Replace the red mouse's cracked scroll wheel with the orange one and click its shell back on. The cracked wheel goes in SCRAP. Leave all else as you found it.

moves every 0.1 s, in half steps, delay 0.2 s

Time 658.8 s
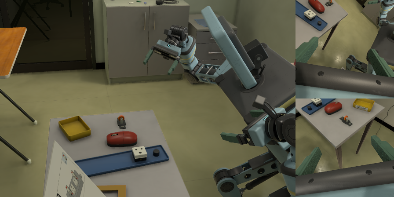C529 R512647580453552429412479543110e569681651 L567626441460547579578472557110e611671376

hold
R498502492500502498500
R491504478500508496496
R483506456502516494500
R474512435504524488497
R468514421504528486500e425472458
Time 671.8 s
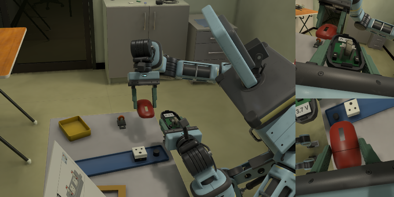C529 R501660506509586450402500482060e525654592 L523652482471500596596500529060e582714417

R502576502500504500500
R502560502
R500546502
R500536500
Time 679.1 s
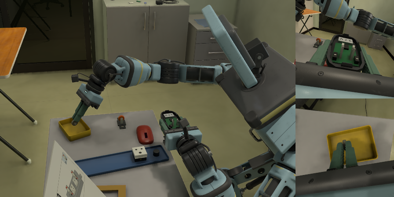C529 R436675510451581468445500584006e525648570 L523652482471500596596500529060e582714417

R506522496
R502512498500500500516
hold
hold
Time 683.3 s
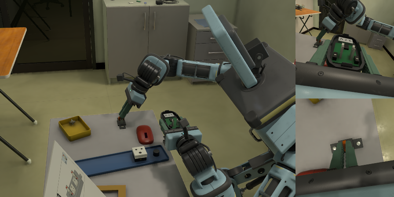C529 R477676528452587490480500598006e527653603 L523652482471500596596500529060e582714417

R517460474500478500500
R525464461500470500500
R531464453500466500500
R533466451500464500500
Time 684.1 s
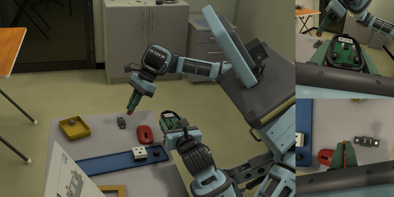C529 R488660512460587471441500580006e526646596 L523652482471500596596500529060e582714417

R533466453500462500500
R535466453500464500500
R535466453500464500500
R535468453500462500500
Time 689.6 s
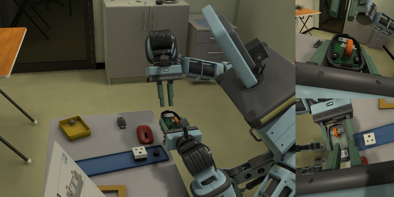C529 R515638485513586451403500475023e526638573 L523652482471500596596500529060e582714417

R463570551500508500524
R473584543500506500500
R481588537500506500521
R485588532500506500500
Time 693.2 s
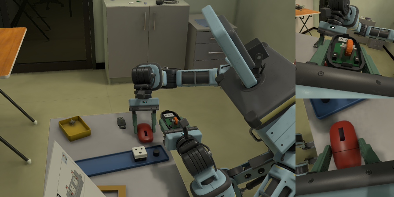C529 R501679506507586450401500485059e526665596 L523652482471500596596500529060e582714417

R498398496500494500500
R500394496500494500500
R502396494500496500500
R515404478500494500500
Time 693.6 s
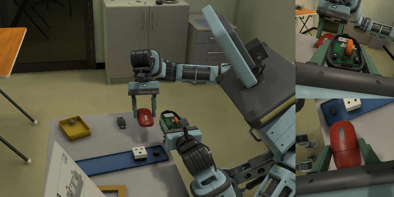C529 R501659506509586450402500482059e524651590 L523652482471500596596500529060e582714417

R533416459500494500500
R550446441500494502500
R562474428500494502500
R568494422500494500500
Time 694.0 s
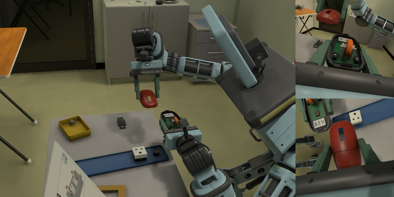C529 R506639499512586450403500477059e525639580 L523652482471500596596500529060e582714417

R568504424498494500500
R556512439498496500500
R539520457500496498500
R519528479
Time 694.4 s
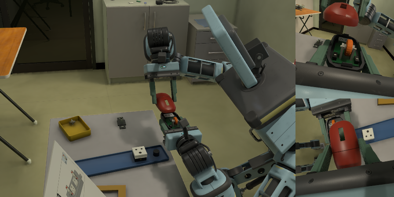C529 R521638483513586451404499473059e527637569 L523652482471500596596500529060e582714417

R504530494
R498518502
R500506500
hold
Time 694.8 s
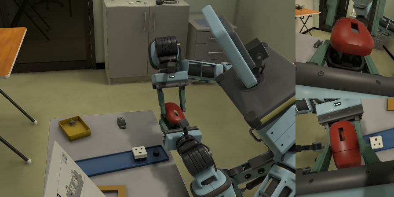C529 R524643479515586451404500472059e526640568 L523652482471500596596500529060e582714417

R500500500
R498502500500500500490
R498508500
R498514500
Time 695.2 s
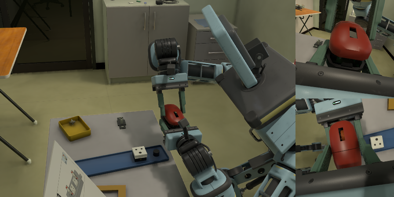C529 R524644479515586451404500472060e526641568 L523652482471500596596500529060e582714417

R498516500
R500516500
R500516500
R500518500
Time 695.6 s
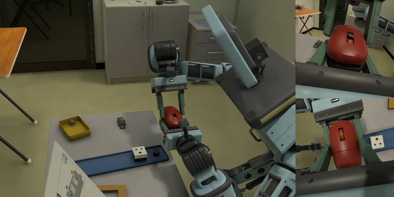C529 R524646479515586451404500472060e526643569 L523652482471500596596500529060e582714417

R500520500
R500522500
R500520500
hold
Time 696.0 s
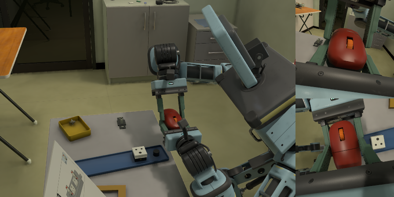C529 R524648479514586450404499472060e525644569 L523653482471501596596500529060e583714417

hold
R500508500
R500496500
R500490498
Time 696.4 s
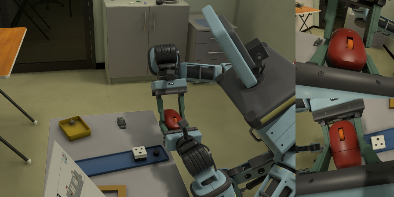C529 R524648479514585450404499472060e526644569 L523653482471502596596500529060e583714417

R500488500
R500490500
hold
hold
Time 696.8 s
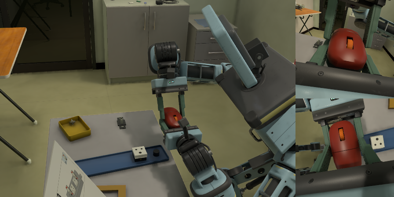C529 R524646479514586452404499472060e526642568 L523651482471500596596500529060e582713417

hold
R498498502
R498502502 L500508502498500500520
hold
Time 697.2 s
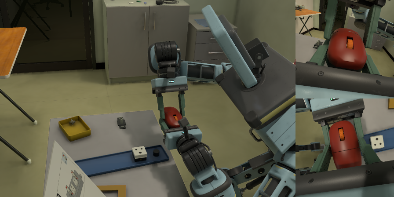C529 R524646478514586452404499472060e526642568 L523651482471499596596500529060e582713417

L500506500
hold
L500502498
L504502490
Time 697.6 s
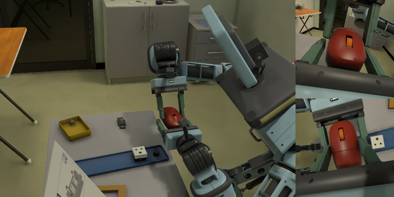C529 R524646479515586451404500472060e526642569 L523651482471500596596500529080e582714417

L507502476
L513502454
L518502434
R496502500500506500500 L522502421
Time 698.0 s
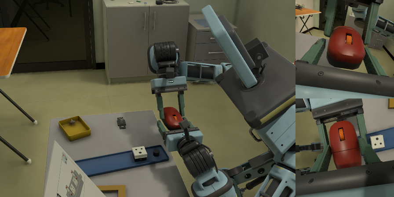C529 R524647479515586451404500472060e526643569 L524652478471500596596500529080e585714414

R488506502500514500500 L524502419e531498471
R478512507500524500500 L522500421e527496475
R470516509498532500500 L520500427e525494477
R466518511498534500500 L515500448
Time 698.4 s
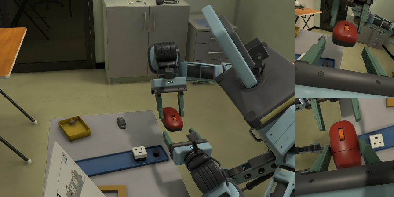C529 R522648479511586450402500479060e525643570 L529652461471500596596500529080e592713408

R466520511500536500500 L509502468
R466520511500538500500 L504500486
R466518511500538502500 L502500496
R464518513500536500500 L500500500
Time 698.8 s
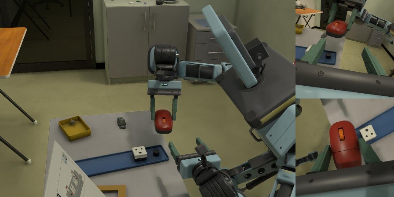C529 R515652481497586449400500506060e525644575 L532652451471500596596500529080e595712405

R464518513500536500500
R464520513500538500500
R466518513498538500500
R468518513500536502500
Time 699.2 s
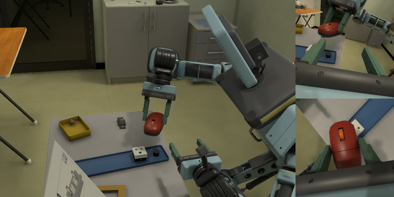C529 R507656484483586452406500534060e525645578 L532652451471500596596500529080e595712405

R466520513500536502500
R464518515500538500500
R466518515500538500500
R466518515500538500500
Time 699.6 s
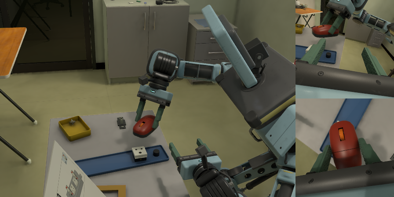C529 R500660487470586459419500559060e525645579 L532652451471500596596500529080e595712405

R468518515500538500500
R468518515500536500500
R468518515500536502500
R468520515500538500500
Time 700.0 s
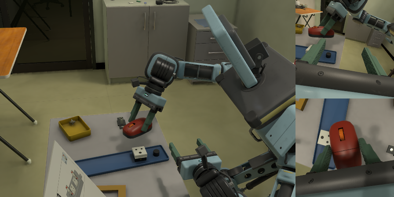C529 R492665490459586469440500580060e525645578 L532652451471500596596500529080e595712405

R468520515498538500500
R468518515498536500500
R468518515500536500500
R474518513500534502500
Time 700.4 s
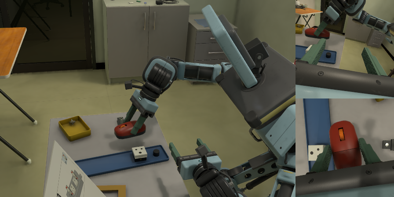C529 R485669493452586481465500593060e525646575 L532652451471500596596500529080e595712405

R480520511500530502500
R486528508500518500500
R490534504500506500500
R494534502500502500500
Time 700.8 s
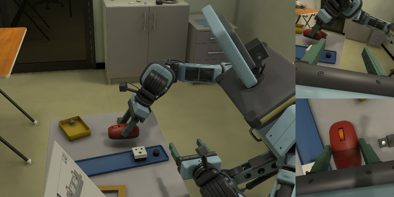C529 R480674496449586494488500599060e525648572 L532652451471500596596500529080e595712405

R500530500
R502520500
R500510500500500500520
R500504500
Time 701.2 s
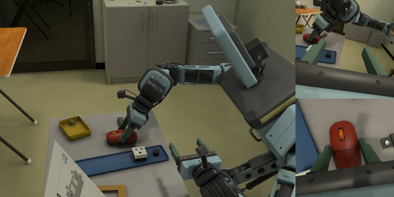C529 R479681496449586495489500599060e525651573 L532652451471500596596500529080e595712405

hold
hold
hold
hold
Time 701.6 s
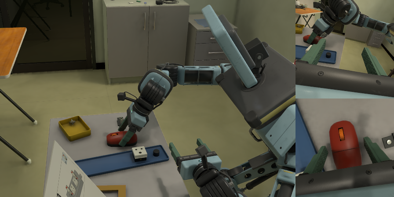C529 R479682496449586495489500599080e524651573 L532652451471500596596500529080e595712405

R500486500
R502466500
R510440502
R520420501
R532414503
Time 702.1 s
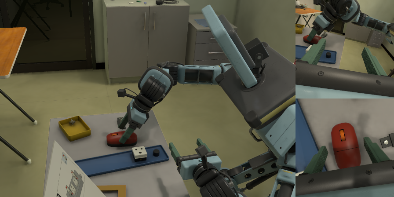C529 R480674497449586495489500599080e525648572 L532652451471500596596500529080e595712405

R538420503e508446498
R530440503e510442504
R518462504
R508480502
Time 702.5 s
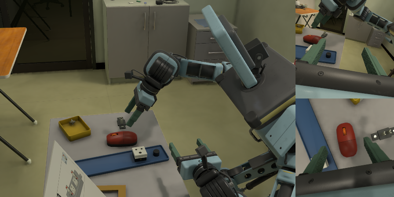C529 R487658497449586494489500599080e526636572 L532652451471500596596500529080e595712405

hold
R500500500
hold
hold
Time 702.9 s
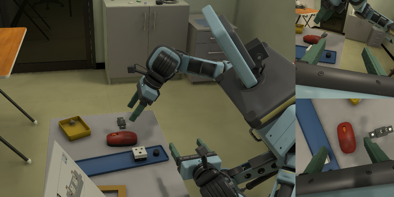C529 R488655497449586494489500599080e527634572 L532652451471500596596500529080e595712405

hold
hold
hold
hold
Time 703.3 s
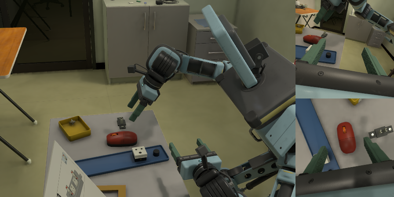C529 R488655498449586494489500599080e527634572 L532652451471500596596500529080e595712405

hold
hold
hold
hold
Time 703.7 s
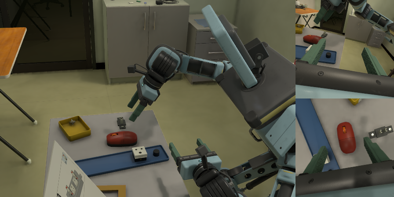C529 R488655498449586494489500599080e527634572 L532652451471500596596500529080e595712405

done
